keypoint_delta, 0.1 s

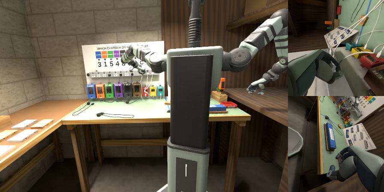R 732 273 944, 0 100 0, -68 0 74, 14, tips 14 21 90, 14 58 91, 5 37 62, -9 33 55. L -22 161 1493, 8 78 61, -100 6 5, 0, tips 14 -31 91, 16 -46 93, 5 -36 63, -9 -33 55. Base. Camera 447, -1 25 97, 100 5 0

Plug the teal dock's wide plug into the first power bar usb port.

R500500501503500496497500502t500499500i500499500m500500500r500500500 L500501502495500499504500499t503483488i504517486m500500497r500500498
